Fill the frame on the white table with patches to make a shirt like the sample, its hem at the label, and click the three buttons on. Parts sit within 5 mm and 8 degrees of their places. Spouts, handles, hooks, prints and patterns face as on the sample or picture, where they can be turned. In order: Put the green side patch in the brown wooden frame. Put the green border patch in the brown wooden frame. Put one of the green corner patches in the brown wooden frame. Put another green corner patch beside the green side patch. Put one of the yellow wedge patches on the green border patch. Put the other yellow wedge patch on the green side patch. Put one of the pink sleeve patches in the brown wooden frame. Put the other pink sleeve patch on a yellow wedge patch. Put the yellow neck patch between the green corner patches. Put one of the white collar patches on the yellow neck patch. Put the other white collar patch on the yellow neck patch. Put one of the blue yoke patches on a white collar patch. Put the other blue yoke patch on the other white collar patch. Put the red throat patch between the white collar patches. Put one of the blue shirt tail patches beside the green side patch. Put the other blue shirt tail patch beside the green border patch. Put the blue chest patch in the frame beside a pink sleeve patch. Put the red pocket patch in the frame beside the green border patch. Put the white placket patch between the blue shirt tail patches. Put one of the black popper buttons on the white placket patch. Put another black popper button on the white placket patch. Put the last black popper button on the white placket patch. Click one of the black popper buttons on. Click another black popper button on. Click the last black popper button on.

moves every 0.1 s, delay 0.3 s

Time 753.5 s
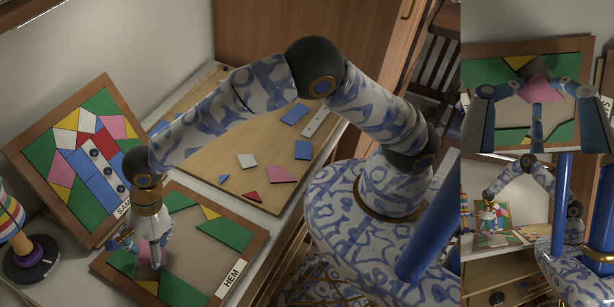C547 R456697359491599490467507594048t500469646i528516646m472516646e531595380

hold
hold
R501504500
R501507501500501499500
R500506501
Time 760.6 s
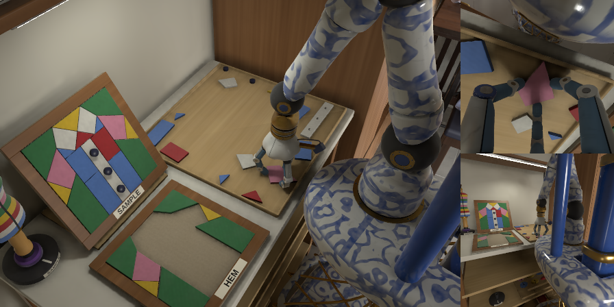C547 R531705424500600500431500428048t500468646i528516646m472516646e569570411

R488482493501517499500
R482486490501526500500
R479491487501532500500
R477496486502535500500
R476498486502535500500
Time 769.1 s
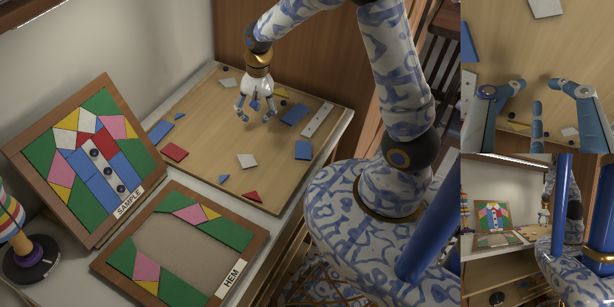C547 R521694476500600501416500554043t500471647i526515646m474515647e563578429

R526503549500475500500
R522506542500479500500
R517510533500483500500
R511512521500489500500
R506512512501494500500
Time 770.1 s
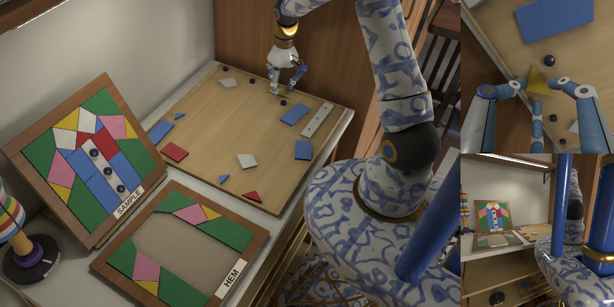C547 R539700510500600500400500498043t500471647i526515646m474515647e570590452

R501507500500500501500
R502513499
R501511499
R500506499
hold
R500501500
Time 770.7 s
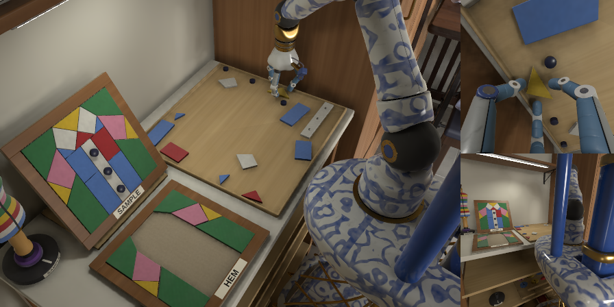C547 R540704510499600500400499498043t500471647i526515646m474515647e570591453

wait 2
Rt500505500i496498500m505497500
Ri491495500m509495500
Rt500505500m504497500
Rt500505500i496498500m504497500
Rt500503500i501500500m501500500
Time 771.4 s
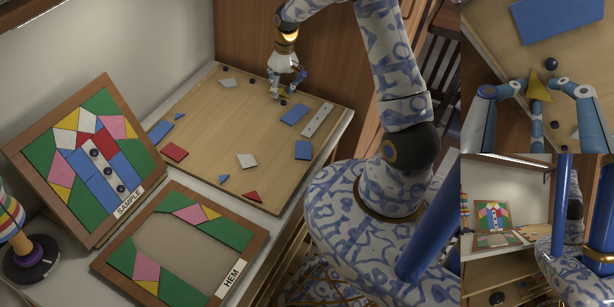C547 R540705510499600501400499498036t500474647i523513646m478513647e570591453

Rt500503498i496498498m505497498
Rt500506497i491495496m509495496
hold
hold
hold
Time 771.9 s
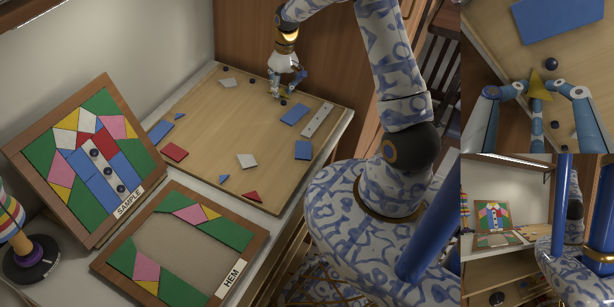C547 R539705510499600500400499498029t500476646i519511646m481511646e570591453

R500492500m508496497
R499484498499501500500
R493479488500504500500
R484478477500509501500t500504499i493496498m507497498
R474484463500514501500t500503499i495497498m505498498
R468492454500517501500t500504499i494496498m506498498
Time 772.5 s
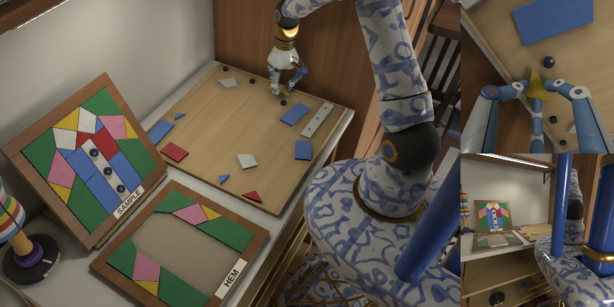C547 R538699508499600500400499500029t500477646i519511646m481511646e570588450

R465497450500519501500i493496497m507497497
R465499449500519501500t500505498i492496496m508497497
R465500450500519501500t500506498m508496497
R465500450500519501500
R466500450499519502500
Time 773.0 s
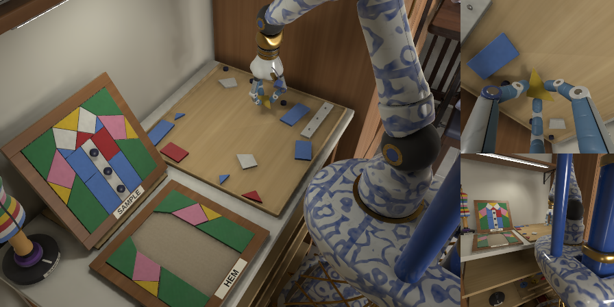C547 R521694483497600502405497532029t500476646i519511646m481511646e564580434

R465500449499519502500i492495497
R465499449500519502500
R465499449500520502500
R465500450499520502500
R465500450499519502500
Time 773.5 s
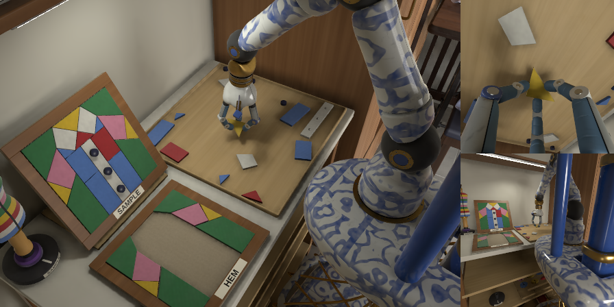C547 R502694455496600503423495564029t500477646i519511646m481511646e556578420

R465500449499519502500
R465500449499519502500
R465500450499519502500
R464499450499520503500
R465499450499520503500
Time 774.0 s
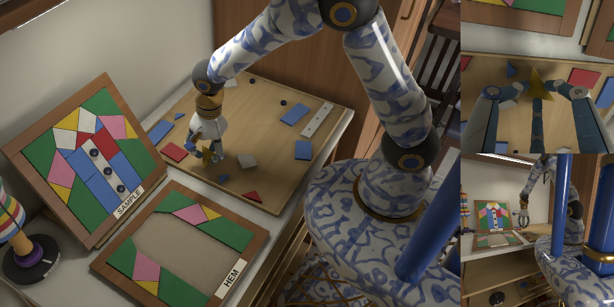C547 R482695427495600504452494587029t500477646i519511646m481511646e546580407

R465500449499519503500
R466501451499518502500
R469502455499517502500i491496496m508497497
R473505462499515503500
R479508470499511502500
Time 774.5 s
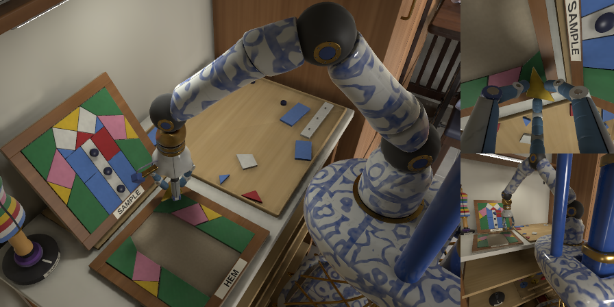C547 R463695399493600505486494599029t500477646i519511646m481511646e536588391

R486510480500507502500
R492511489500504502500t500504499i492496497m506497498
R497507495499502501500t500503499i493497497m505498498
hold
hold
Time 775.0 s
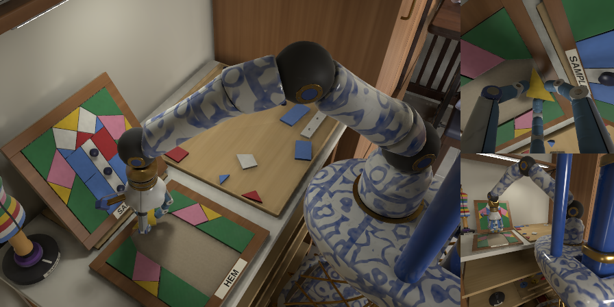C547 R453699384491599506506494600029t500477646i519511646m481511646e529596382

hold
hold
hold
R500504500501500500500
R500508500
R500508500
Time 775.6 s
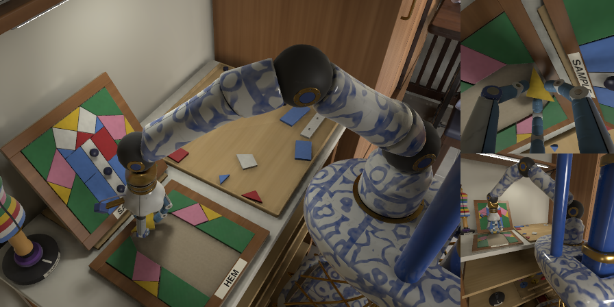C547 R452700384491599506506495600029t500476646i519511646m481512647e529597383

R500505500500501500500
hold
hold
hold
Rt500502499i495498498m504498498
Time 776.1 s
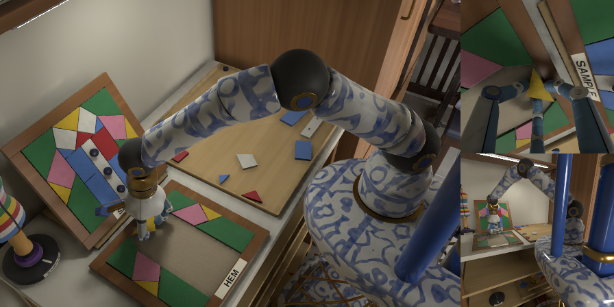C547 R452703384491599507507494600029t500476646i519511646m481512647e528598382

Rt500501500i498499500m501499500
Rt500499500i501500500m499500500
Rt500499500i501501500m499501500
Rt500498500i502501500m499501500
Rt500497500m498502500
Rt500498500
Ri502501500m498501500
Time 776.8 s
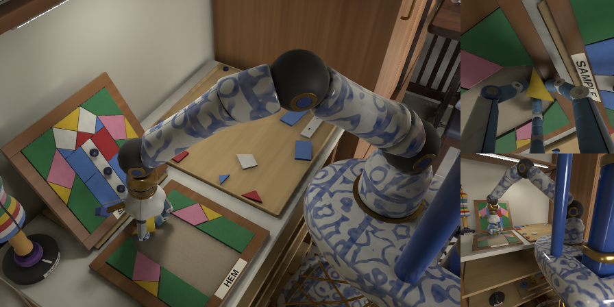C547 R452703384491599507507494600033t500475647i521512647m479512647e528598382

hold
R497500502m499500500
R495500503
R495500502
R497499501
hold
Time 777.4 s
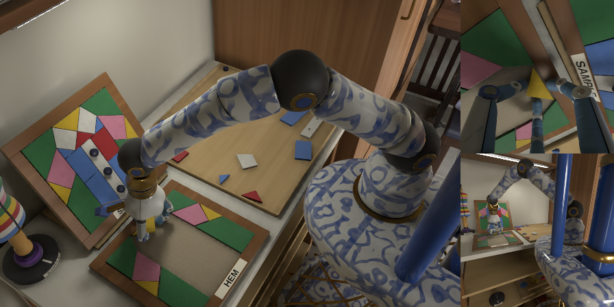C547 R452703384491599507507494600037t500473647i523513647m477513647e527599382

hold
R501496500499500500500
R502493499499500499500
R501491500498500497500
R500491500497500496500
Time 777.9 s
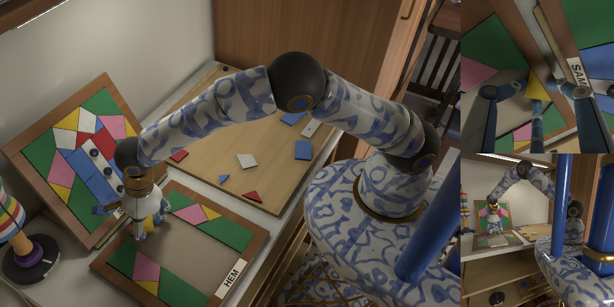C547 R451703385491599506507494600038t500473647i523513647m477513647e527599383

R500494501
hold
hold
hold
R505495504500499500500t500498500i502502500m498501500
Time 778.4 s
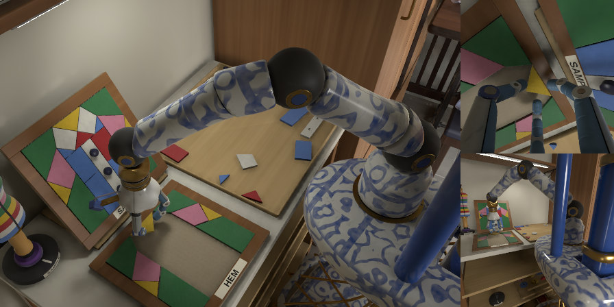C547 R451699385495600503507497600038t500473647i523513647m477513647e527599384

R511490510t500492500i507504500m493504500
R522489519500498499500t500487500i512507500m488507500
R532491527500496499500t500484500i515508500m485509500
R540495535499495499500t500484500i515508500m485509500
R546498540499495498500
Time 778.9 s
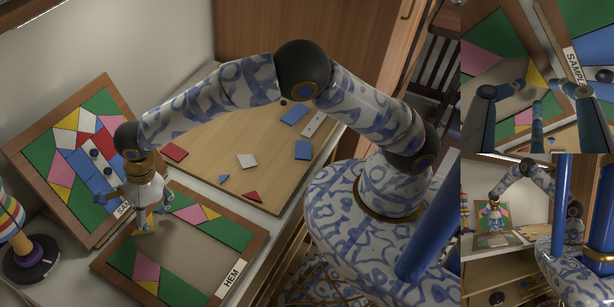C547 R456696389495600503505497600051t500465647i529517647m471517647e531594387

R548499542500495498500
R548499542500494498500
R549499542499494498500
R548500542499495498500
R546501541500495498500
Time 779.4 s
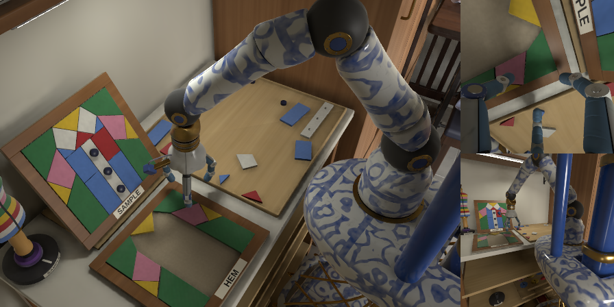C547 R481694411497600502495498600084t500450647i543524647m457525647e545580398

R544502538500495498500
R538506533500496498500
R529510526500497498500
R518512517500498498500
R511512509
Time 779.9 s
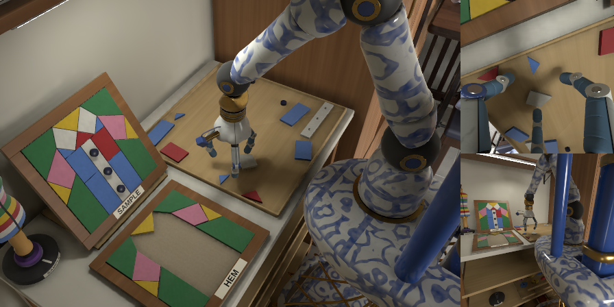C547 R505696432498600500485500599084t500450647i543525647m457525647e557574407

R505507504
R501502501
R500500500500499500500
hold
R500500500
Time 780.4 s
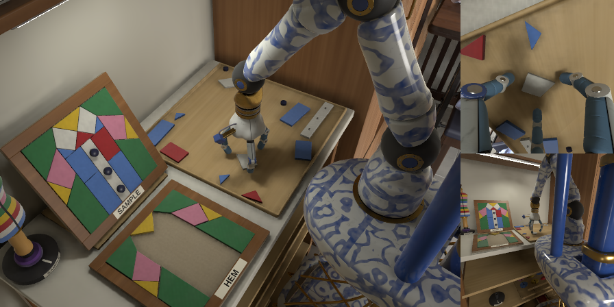C547 R511700437500600500484500599084t500450647i543525647m457525647e556575410

R500501500t500503500i497499500m502499500
R500507500t500508500i493496500m507496500
R500512500t500512500i490494500m510494500
R499510500t500512500i490494500m510494500
R500506500t500512500i489494500m511494500
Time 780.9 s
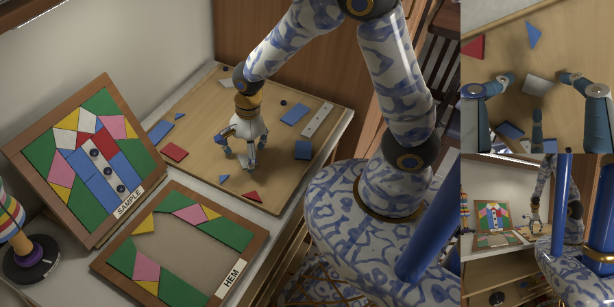C547 R511702437500600500483500598079t500453647i541524647m458524647e555576410

Ri493496500
Rt500504499i494497499m506496499
Rt500507498i490494497m510494497
Rt500507498i490495497m510494497
R500501500
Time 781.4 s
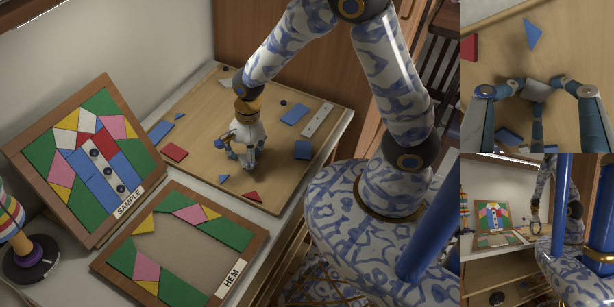C547 R511705437500600500483500598050t500468647i529516647m471517647e553577411

hold
R500499500
R500492500
R499484498
R491479490501501500500
R479479480502502500500
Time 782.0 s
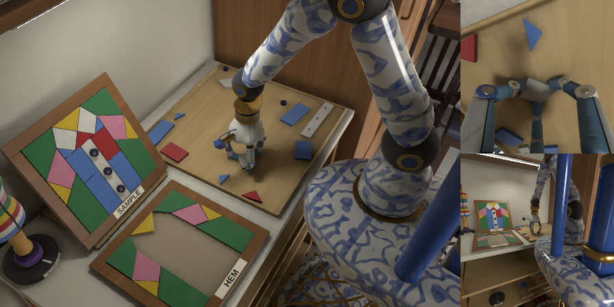C547 R511703437500600500483500598045t500470646i526515646m473515646e554576411

R468485469503502500500
R460492460503502500500
R456497457503502500500
R455499456504502501500
R456500456504503501500
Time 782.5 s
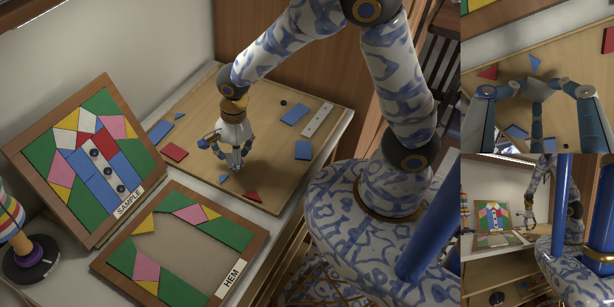C547 R497695424500600504486496599045t500470646i526515646m473515646e553576402

R456500457503503501500
R457501458503502502500
R460502460503502502500
R466505466502502501500
R473508474502501501500
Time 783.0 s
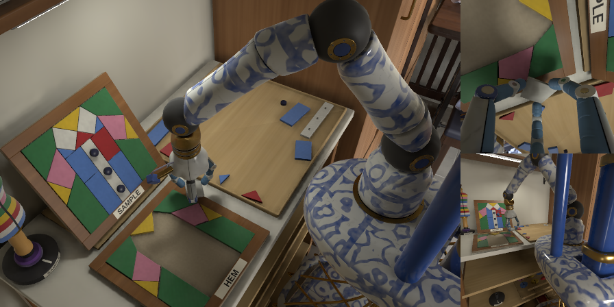C547 R473695400500599511491489599045t500470646i526515646m473515646e540585389

R483510483
R490510490
R495506496500500501500
R499502499
hold
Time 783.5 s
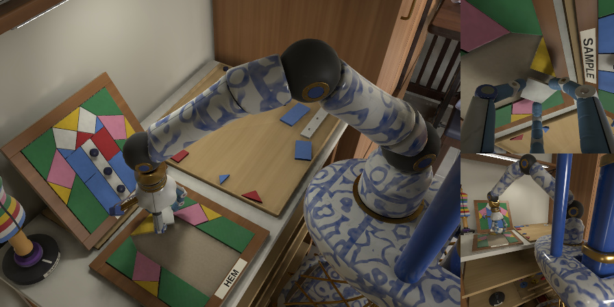C547 R460699387499599514493486599045t500470646i526515646m473515646e531595382

hold
Rm509497498
hold
R500502501
R500505501
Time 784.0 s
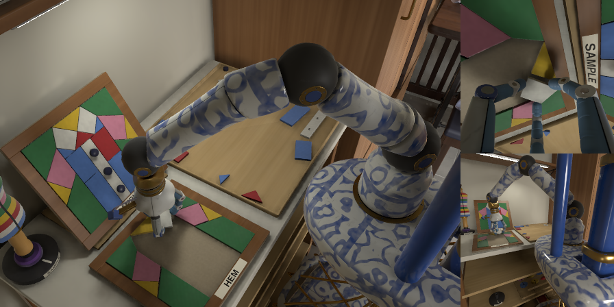C547 R460700386499599514493486599045t500470646i526515646m473515646e530595381

R500506500
R500505500
R501503500
hold
R500500500
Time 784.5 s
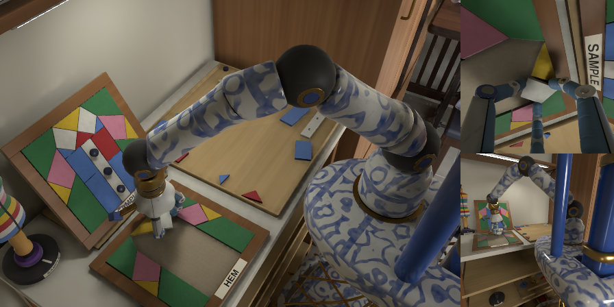C547 R460702387499599514493486599045t500471646i526515646m473516646e530596381

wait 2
Rt500502499i496498499m504498499
Rt500499500i499500500m501500500
Ri501500500m499500500
Rt500499500i502501500m499501500
Rt500498500i502501500m498501500
Rt500497500i502502500m498502500
Rt500497500i503502500
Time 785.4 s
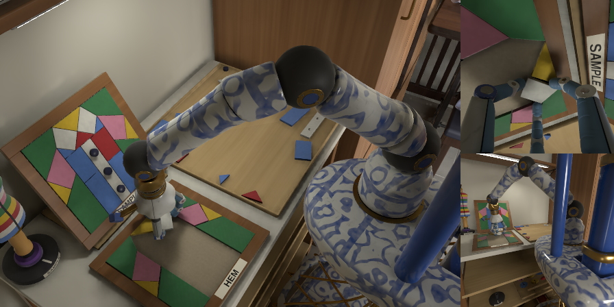C547 R460702387499599514493486599048t500469646i528515646m471516647e530596381

Ri502501500
Rt500498500
Rt500499500m499500500
R499500502
R498500506
R498500507
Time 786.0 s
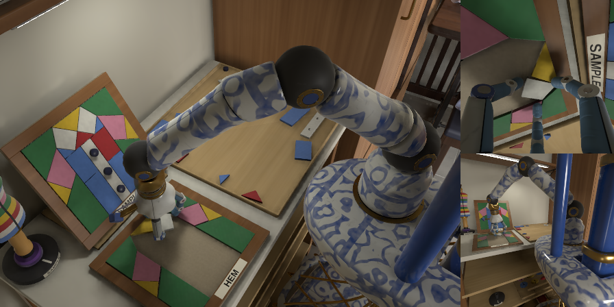C547 R460702387499599514493486599054t500465646i531517646m470518647e530596381

R499500505
R499500503
Rm499501500
R500499500499500500500m500502500
R501496498498500500500
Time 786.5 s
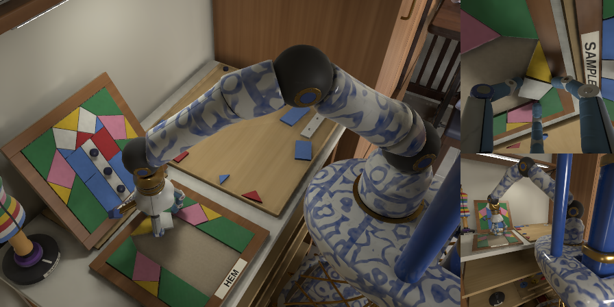C547 R459702389499599514493486599055t500465646i531517646m469517647e529597382

R502494498496500500500m500501500
R501493499494500500500i501501500m500499500
R500493500495500500500t500499500
hold
hold
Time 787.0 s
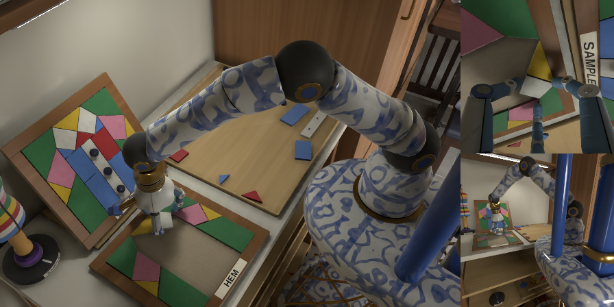C547 R459700388499600509493491599055t500465646i531517646m469519647e530595385

hold
hold
R496493499502502499500t500498500i502501500m498501500
R490488497504504499500
R481491493508507500500i502501500
R474497490511509500500
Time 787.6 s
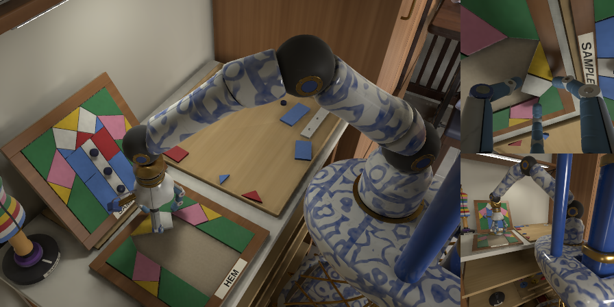C547 R459699388499600507493493600056t500464646i531518646m469518647e530595385

R478504491510507500500
R487508495506504500500
R494505498503502501500
hold
R500500500500500500500
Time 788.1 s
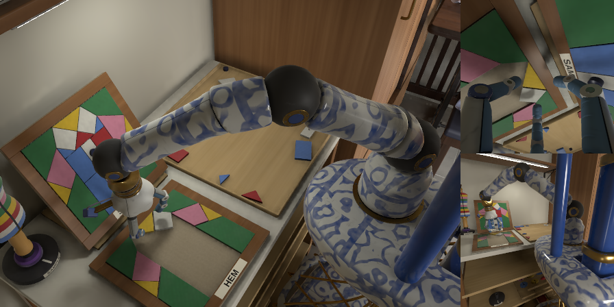C547 R449697385502598522506478597061t500462646i533519646m467519647e523607377

hold
hold
R503496507t500497500i502502500m497502500
R507492515499500500500t500491500i507504500m492505500
R513491527498501500500t500488500i510506500m490506500
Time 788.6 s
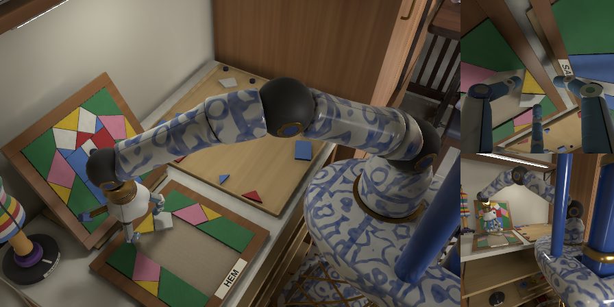C547 R448698385502597523507477597061t500462646i534519646m467519647e523607377

R517493537498501501500
R521496548498501501500
R525498554497501500500
R525499557497501500500
R525500558497501500500
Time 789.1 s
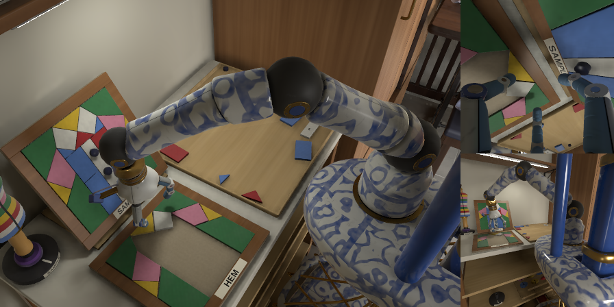C547 R454695398501598521508479597082t500450646i542525646m458525647e528597385

R524500558497501500500
R524499559498501500500
R523500560498501500500
R522500559497501500500
R522500558497501500500
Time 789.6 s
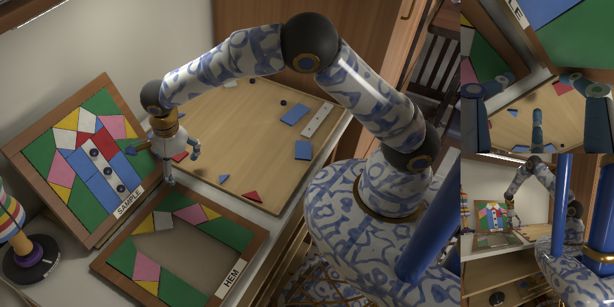C547 R468694430501599515510485598083t500449646i542524646m457525647e534589401

R522500559497501500500
R521499559498501500500
R520499559498501500500
R520500559497501500500
R520500559497501501500
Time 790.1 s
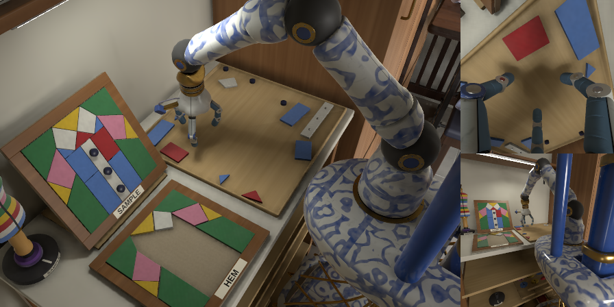C547 R480695463501600509512491599084t500449646i544525646m457525647e538590419

R520500560498501501500
R519500559498501501500
R517501557498501500500
R516503554498501500500
R513507546
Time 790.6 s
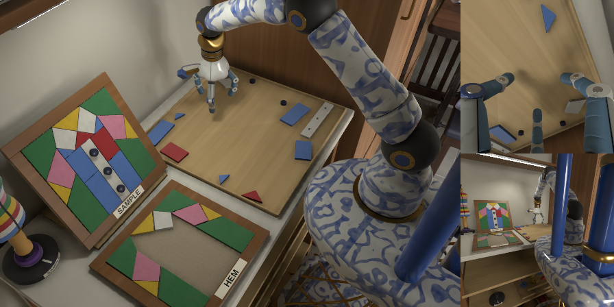C547 R491694496500600504514496599084t500449646i544525646m457525647e540599440

R510510536499500501500
R506512523
R504512513500500500500
R502507506
hold
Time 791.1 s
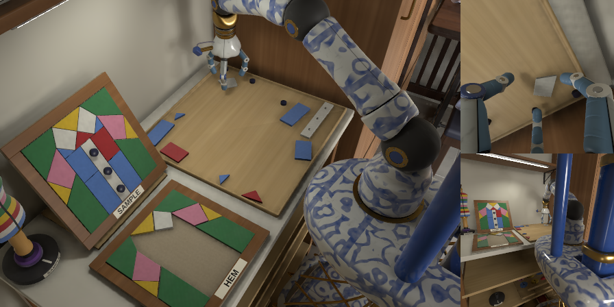C547 R498698521500600500515500599084t500449646i544525646m457525647e543616456

hold
R499500499
hold
hold
R500506500500501500500t500506500i495497500m505497500
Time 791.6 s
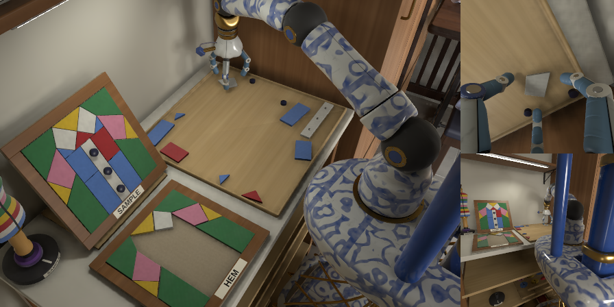C547 R499701523500600500515500599084t500449646i544525646m457525647e543618457

R500511501t500512500i490494500m510494500
R500510501t500512500i490494500m510494500
R500506500t500512500i490494500m510494500
R500503499t500511500i490494500m511494500
Rt500501500i498499500m503498499
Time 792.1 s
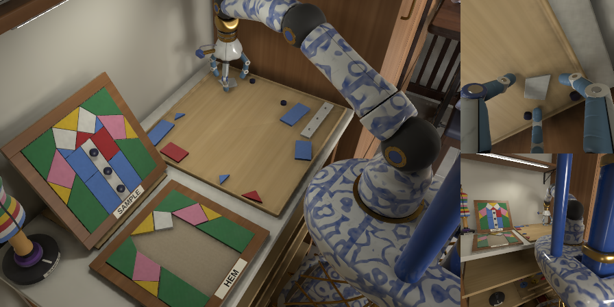C547 R499704523500600500515500599070t500457646i538522646m463522647e542619458

Rt500504499i493496498m508495498
Rt500507498i491495497m510494497
hold
hold
R500492500
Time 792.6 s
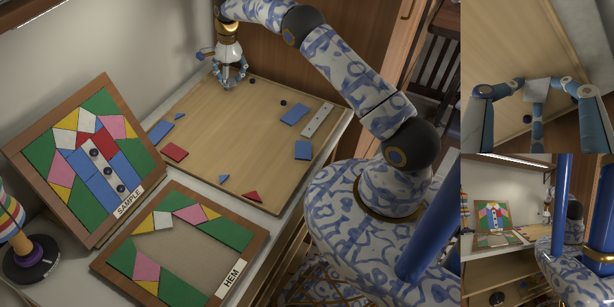C547 R499705523500600500515500599048t500467646i528516646m473516646e542620458

R499483498
R496478487
R492478473499500501500
R487484457499501501500
R484492446499501501500
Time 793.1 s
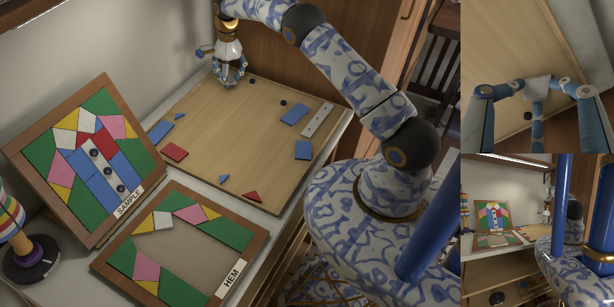C547 R498700522500600500515500599045t500469646i526516645m475515646e542615455

R482496441499501502500
R482498440
R482500441499500501500
R482500441499500501500
R482499441499501502500
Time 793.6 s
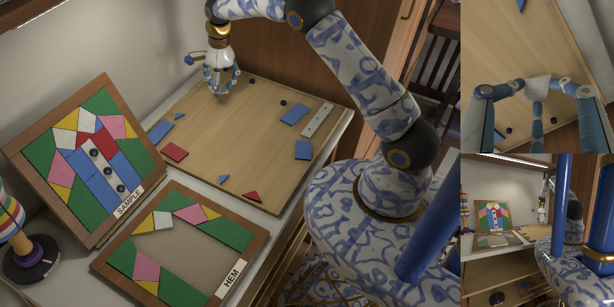C547 R490694495497600499517501599045t500469646i526516645m475515646e541597438

R482499441
R481500440499501501500
R481500441498501502500
R482500441
R482499441499500501500
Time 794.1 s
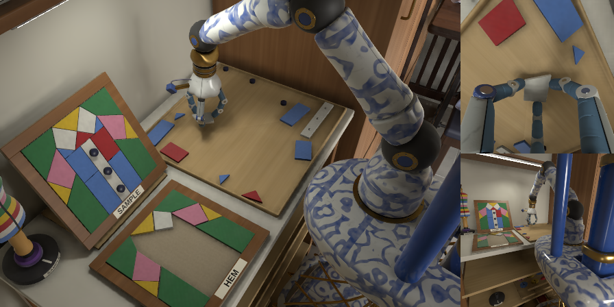C547 R480695462494600499518502598045t500469646i526516645m475515646e540589421

R481499441499501502500
R482500441
R482500441499500502500
R481500441499500502500
R481499441499501502500
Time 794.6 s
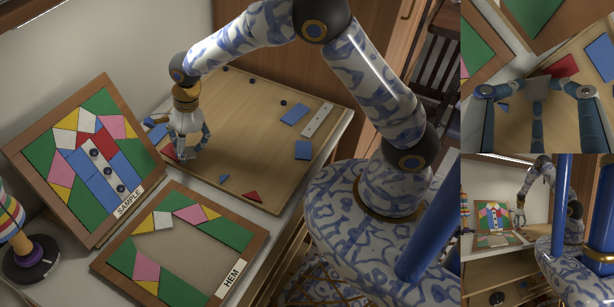C547 R469694429491600497519505598045t500469646i526516645m475515646e538586406

R482500441
R483501443499500501500
R483502447499500502500i495495499m505495498
R486505455499501502500
R489507464
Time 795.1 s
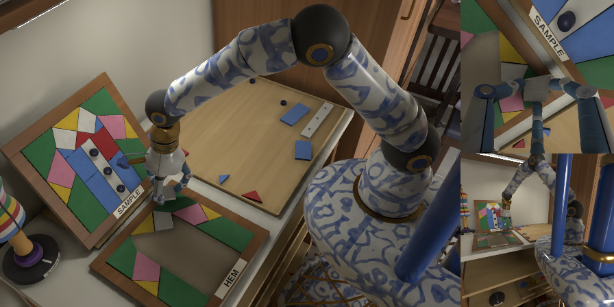C547 R459695396489599496520506598045t500469646i526516645m475515646e535589392

R493510476499500501500
R496511487
R498506495
hold
R500500500
